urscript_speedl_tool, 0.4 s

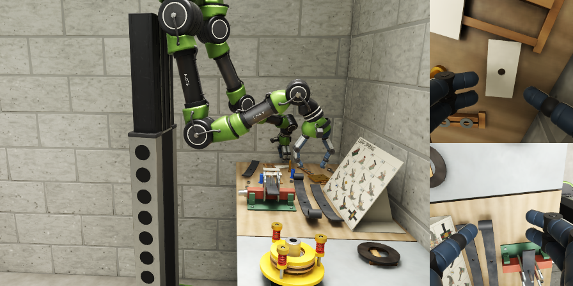R 314 316 1072, -6 100 0, -100 -6 5, 55, tips 0 -36 146, 12 36 147, -12 35 147. L 397 545 1927, 0 100 0, -16 0 99, 46, tips 0 32 132, 12 -32 134, -12 -32 135. Base. Camera 1435, 0 23 97, 100 -1 0

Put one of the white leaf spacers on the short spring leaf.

speedl(in_tool([0.000, 0.000, 0.000, 0.00, 0.00, 0.00]), a=5) # right
rq_move(145) # right
set_thumb([0.000, 0.000, 0.000]) # right
set_index([0.000, 0.000, 0.000]) # right
set_middle([0.000, 0.000, 0.000]) # right
speedl(in_tool([-0.001, -0.002, 0.032, 0.00, 0.01, 0.00]), a=5) # left
rq_move(157) # left
set_thumb([0.000, 0.010, 0.000]) # left
set_index([0.000, -0.006, -0.005]) # left
set_middle([0.000, -0.007, -0.005]) # left
set_base([0.000, 0.000, 0.000])
